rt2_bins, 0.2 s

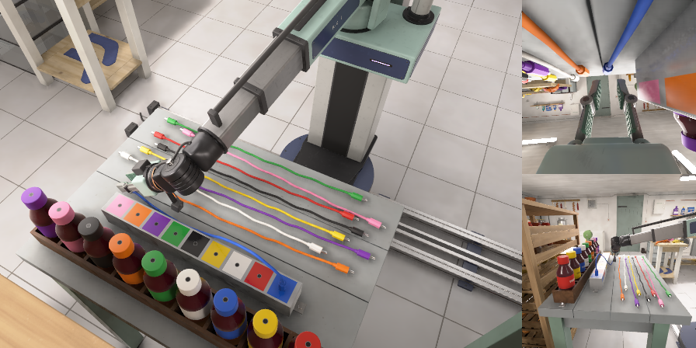R 752 -301 844, 7 -82 -57, 100 6 4, 27. Base. Camera 1108 287 1666, -52 -29 -80, -48 88 -1

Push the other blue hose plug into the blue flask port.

0 128 128 118 128 125 128 184 128 128 128
